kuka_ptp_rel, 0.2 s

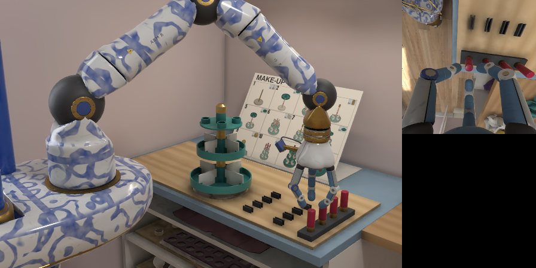R joints 11 50 -26 90 27 47 -33, 516 -249 104, 0 0 -100, 97 -26 0, 34, tips 0 -25 147, 21 13 147, -21 12 147. Torso joints 582. Camera -367 -973 626, 58 76 -31, 79 -61 0

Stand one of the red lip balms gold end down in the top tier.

PTP_REL {A1 0.30, A2 0.82, A3 0.38, A4 -0.18, A5 0.27, A6 -0.66, A7 -0.19}
